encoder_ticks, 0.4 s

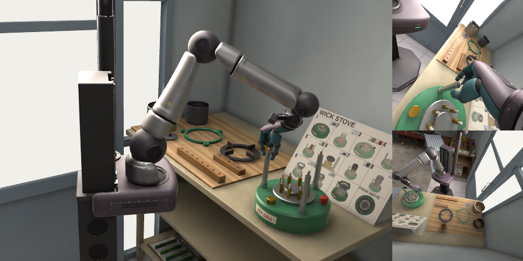R joints -13 29 -38 90 43 96 -143, 460 -14 196, 1 0 -100, -35 94 0, 14, tips 15 27 124, 15 67 125, 7 43 74, -10 40 66, -21 39 59. Torso joints 617. Base. Camera -98 -1204 776, 23 90 -37, 97 -22 6
1902,2383,1620,3071,2534,3142,423,14,15,27,124,15,67,125,7,43,74,-10,40,66,-21,39,59,617,0,0,2048

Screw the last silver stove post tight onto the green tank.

1903,2383,1619,3072,2536,3139,430,7,15,31,124,15,62,125,7,43,74,-10,40,65,-21,39,59,617,0,0,2048
